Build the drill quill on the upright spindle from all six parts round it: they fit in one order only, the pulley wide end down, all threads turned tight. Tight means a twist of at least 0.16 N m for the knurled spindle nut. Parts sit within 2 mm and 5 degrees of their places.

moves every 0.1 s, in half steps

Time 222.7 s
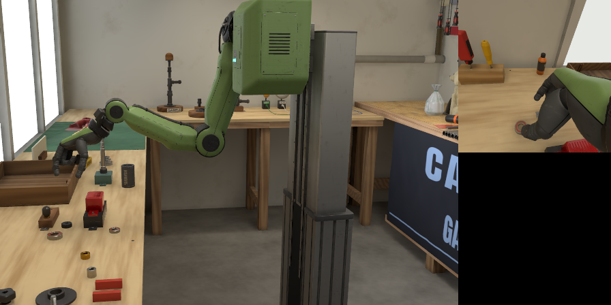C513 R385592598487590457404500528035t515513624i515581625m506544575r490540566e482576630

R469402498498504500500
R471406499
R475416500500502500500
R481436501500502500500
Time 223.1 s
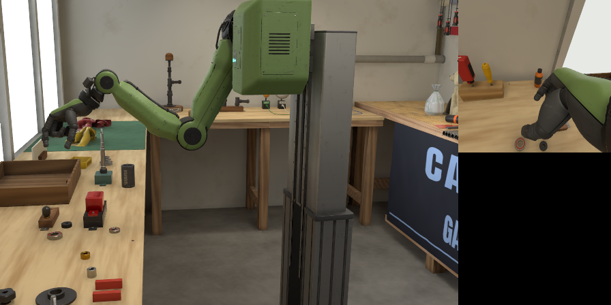C513 R379571598486589457405500530035t515513624i515581625m506544575r490540566e469570628

R487458501
R494480500
hold
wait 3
R500502498
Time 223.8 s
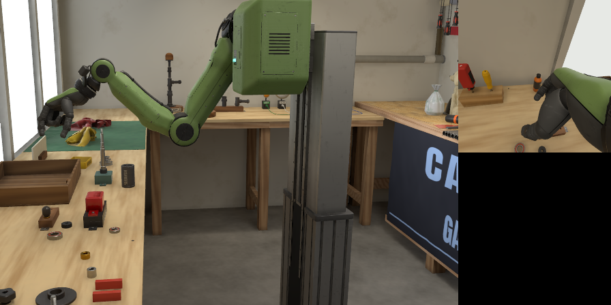C513 R377566599486589457405500531035t515513624i515581625m506544575r490540566e465568628

R500508498e502510500
R500518500e500520500
R500528500e500530500
R500536500e500538500
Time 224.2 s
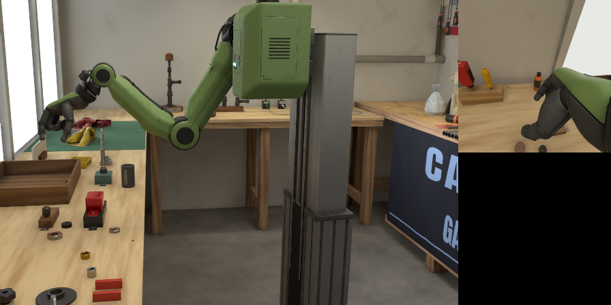C513 R377570598486589457405500531035t515513624i515581625m506544575r490540566e465572628

R500544500e502544500
R500552500e506546501
R500550500e506544501
R500542500e502542500
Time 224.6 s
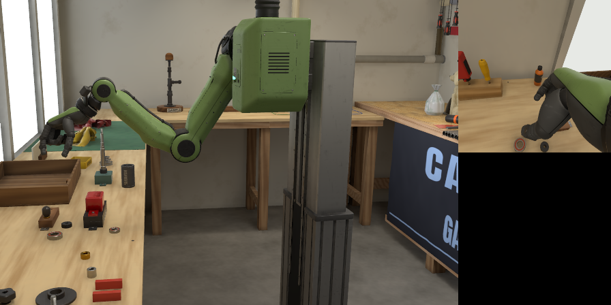C513 R378580599486589457405500531035t515513624i515581625m506544575r490540566e466581628

R500538500e500542500
R500540500e500542500
R500542500e500542500
R500542500e502542500
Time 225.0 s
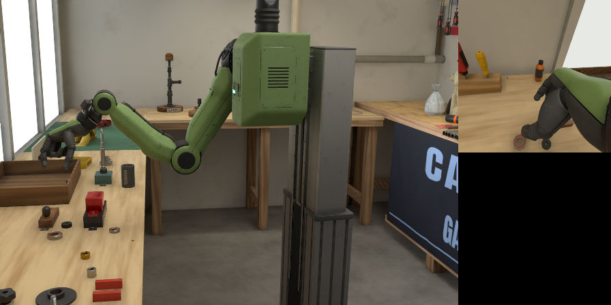C513 R378589599486589457405500531035t515513624i515581625m506544575r490540566e466590628

R500540500e500540500
R500538500e500540500
R500540500e500540500
R500538500e500540500
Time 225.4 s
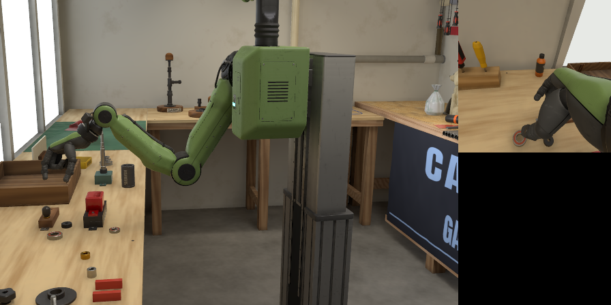C513 R378598599486589457405500531035t515513624i515581625m506544575r490540566e466599628

R500540500e500540500
R500538500e500540500
R500540500e500540500
R500540500e500540500
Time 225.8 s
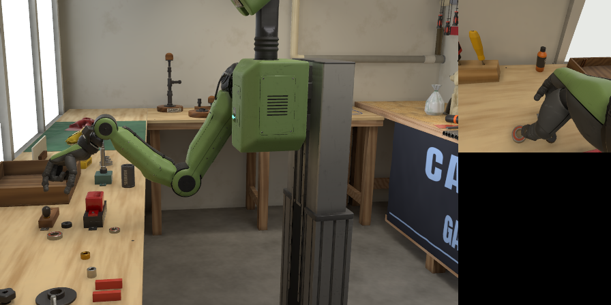C513 R378606599486589457405500531035t515513624i515581625m506544575r490540566e466608628

R500538500e500540500
R500540500e500540500
R500540500e500540500
R500538500e500540500
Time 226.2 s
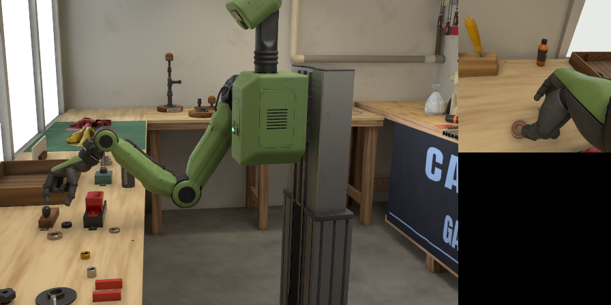C513 R377615599486589457405500531035t515513624i515581625m506544575r490540566e466617628

R500538500e500540500
R500536500e500540500
R500532500e496538499
R500524500e494532499
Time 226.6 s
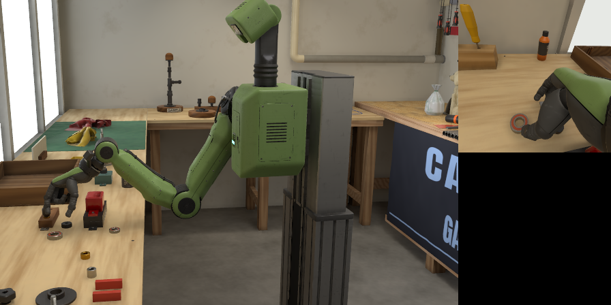C513 R378624599486589457405500531035t515513624i515581625m506544575r490540566e465625628

R500514500e496520499
hold
hold
R498516491500498500500
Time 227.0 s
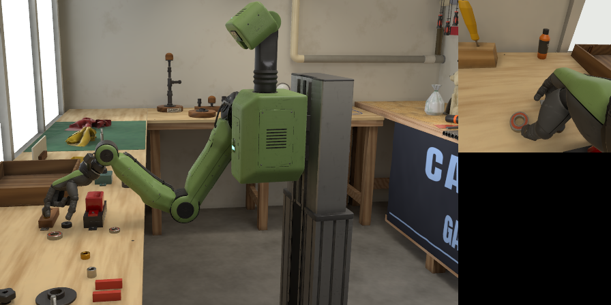C513 R377625599486589457405500531035t515513624i515581625m506544575r490540566e464628628

R496534484500496500500
R495546478500494500500
R496548476500494500500
R496540483500496500500
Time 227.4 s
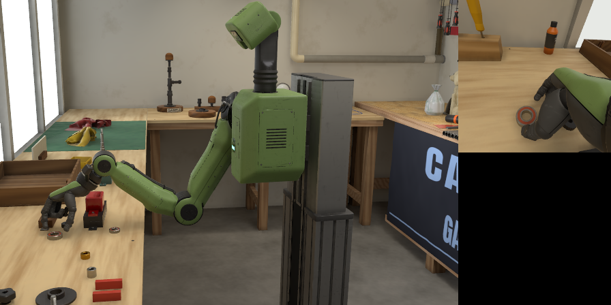C513 R377633595488589457404500528035t515513624i515581625m506544575r490540566e468629626

R497528489
R498514493500498502500
hold
hold
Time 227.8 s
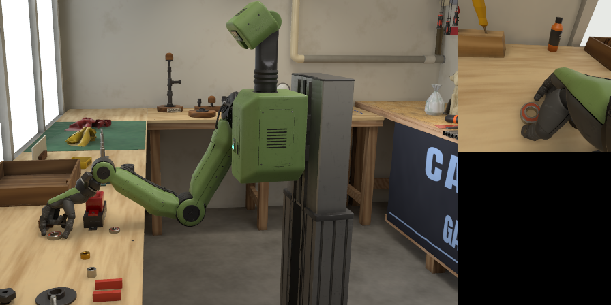C513 R376637593488589456403500526034t515513624i515581625m506544575r490540566e469630625

Rt499505500i500496500
Rt500513500i500488500
Ri500488500
Rt499504500i500495500
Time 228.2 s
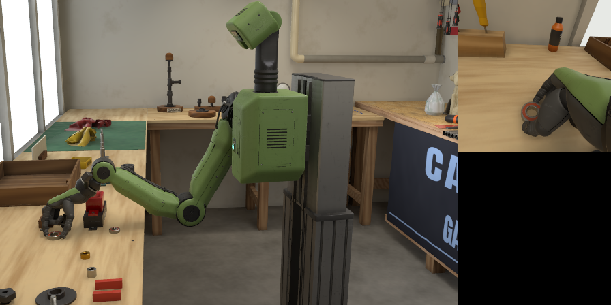C513 R376637593488589456403500526024t516520625i515573626m506543574r490540566e469630625

Rt499503499i501497499m500500499r500500499
Rt499507498i501493498m500500497r500500497
Rt499511498i501490498
Rm500500497r500500497
Rt500512499i501491499m500500497r500500497
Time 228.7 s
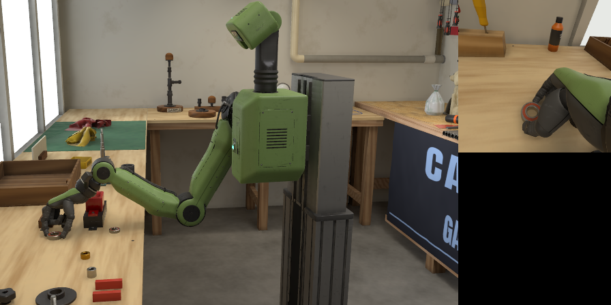C513 R376637593488589456403500526023t516519624i515572625m506543571r490540563e469630625

Rm500500497
R500504502t499512498i501490498m500500497r500500497
R500502502t499513498i501489498m500500497r500501497
R499488504
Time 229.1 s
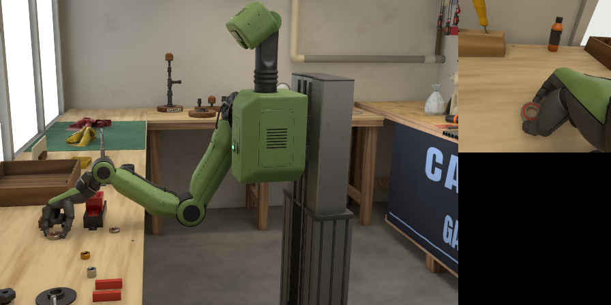C513 R376637593488589456403500526023t516520625i515572625m506544568r490540560e469630625

R498468510500502500500m500500497r500501497
R494446525500508500500t500509499i501492499m500500497r500501498
R493434544500514500500t501506499i501495499m500501498r500501499
R491434566500522500500t501507499i501493499
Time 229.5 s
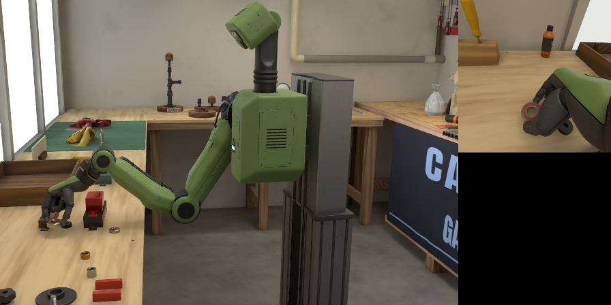C513 R375627598486589457405500531023t515520625i515573625m506544564r490542557e464627627

R490440580500526500500t501508499i501492499
R491442584500528500500t501509498i501490498
R493444585500530500500t501511498i501489498m500500499r500501499
R489444584500530500500t501512498i501488498
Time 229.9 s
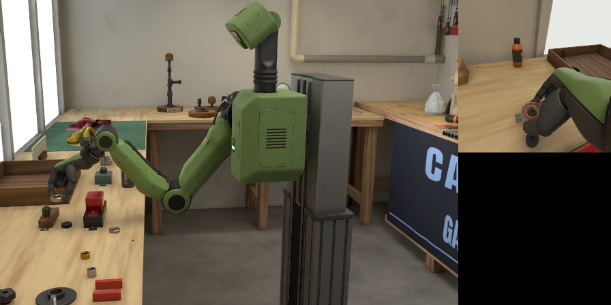C513 R373614616477589461414500551023t515520624i515572625m506544564r490542557e457623639

R482444584500530500500
R475444582500530500500m500501499
R468446583500528500500t502512498
R463448581502526500500
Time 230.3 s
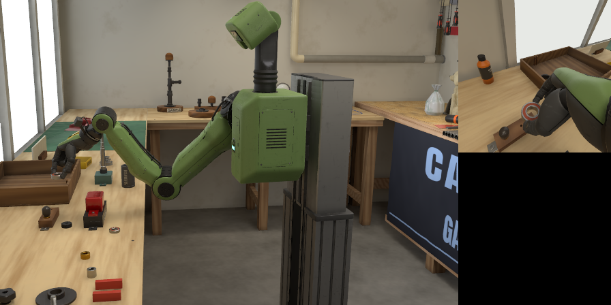C513 R367602634469589467427500569023t515520624i515572626m506545563r490543556e448614649

R459450580500524500500
R455452579500522500500
R453454579500520500500
R452454581502518500500
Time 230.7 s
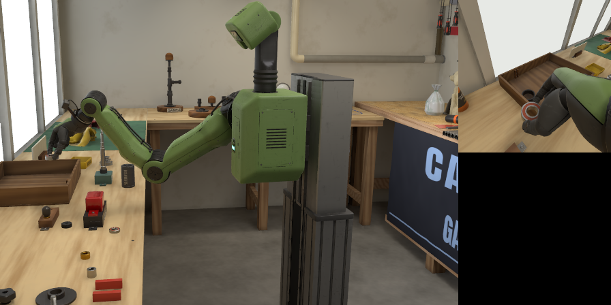C513 R357592651464589472440500580023t516520625i515572626m506545563r490543556e440602657

R456456582502516500500
R461458579502514500500
R469462573500512500500
R477472556500508502500
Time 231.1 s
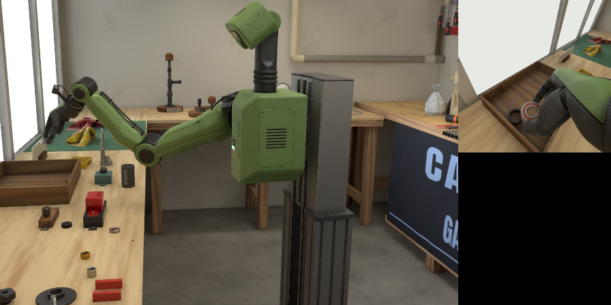C513 R348583668462589476449501586023t516520625i515572626m506545563r490543556e435590662

R487482536501504502500
R496492517
hold
hold
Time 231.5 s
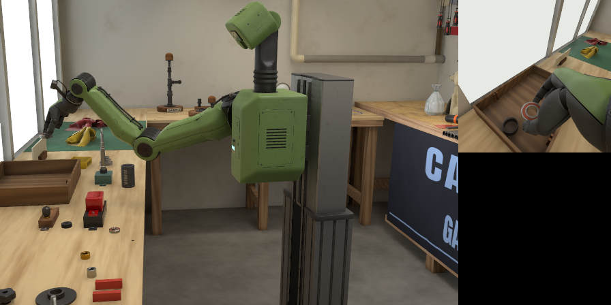C513 R346581673460589478450500587023t516520625i515572626m506545563r490543556e434587664

hold
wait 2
Rt500512498
hold
hold
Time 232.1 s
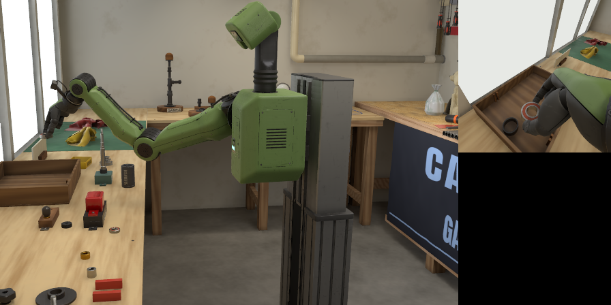C513 R346581673460589478450499587023t516520625i515572626m506545563r490543556e434587664

B500500496
B500500484
B500500467
R503498505 B500500451
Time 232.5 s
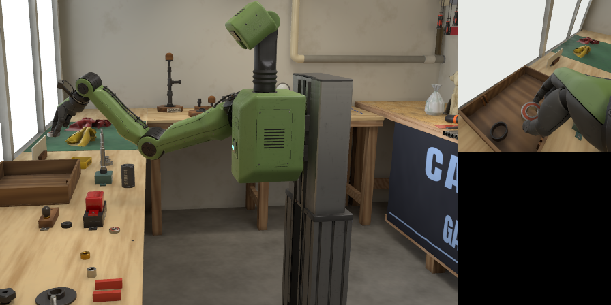C513 R351581685459589481456499590023t516520625i515572626m506545563r490543556e437587669

R503498505498502500500 B500500440
R501498502 B500500434
R500498498500500500500 B500500433
R500498498 B500500437
